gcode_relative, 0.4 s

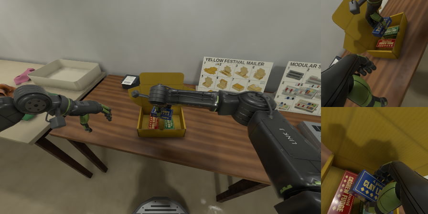R 535 1 120, 0 1 -100, 97 -25 0, 51, tips 15 12 124, 21 78 125, 4 78 125, -12 78 122, -27 78 109. L 408 261 182, 1 0 -100, -71 71 -1, 69, tips 15 -5 125, 21 -89 125, 5 -89 125, -13 -89 122, -26 -87 110. Base. Head 0 45. Camera 104 4 587, 71 0 -71, 0 -100 0

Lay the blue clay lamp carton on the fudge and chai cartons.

T1 G91 G1 X3.7 Y2.7 Z-48.0 A-0.3 B0.1 C-0.3 S36.1
T2 G91 G1 X-0.1 Y-0.6 Z0.2 A0.0 B0.0 C0.0 S69.3
